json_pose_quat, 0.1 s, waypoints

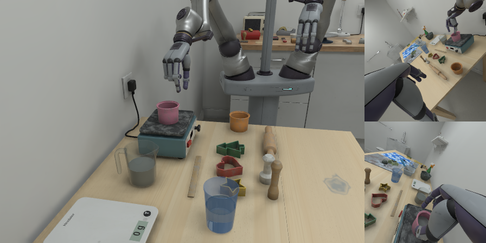R 654 -473 211, 20 5 -98, 86 -49 15, 23, tips 17 19 137, 25 82 138, 6 36 98, -11 31 89. L 464 -10 302, 0 0 -100, -91 42 0, 106, tips 17 12 136, 28 -115 137, 5 -116 138, -18 -116 134. Camera 1600 -468 514, -91 0 -42, 1 100 -2
{"right": {"position": [0.654, -0.473, 0.211], "rotation": [0.031, 0.857, 0.505, 0.098], "gripper": 0.023, "thumb": [0.017, 0.019, 0.137], "index": [0.025, 0.082, 0.138], "middle": [0.006, 0.036, 0.098], "ring": [-0.011, 0.031, 0.089]}, "left": {"position": [0.464, -0.010, 0.302], "rotation": [0.000, -0.539, 0.842, 0.000], "gripper": 0.106, "thumb": [0.017, 0.012, 0.136], "index": [0.028, -0.115, 0.137], "middle": [0.005, -0.116, 0.138], "ring": [-0.018, -0.116, 0.134]}}

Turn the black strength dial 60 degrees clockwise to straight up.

{"right": {"position": [0.654, -0.458, 0.206], "rotation": [0.052, 0.844, 0.533, 0.023], "gripper": 0.016, "thumb": [0.017, 0.023, 0.136], "index": [0.025, 0.078, 0.137], "middle": [0.005, 0.037, 0.098], "ring": [-0.011, 0.031, 0.088]}}
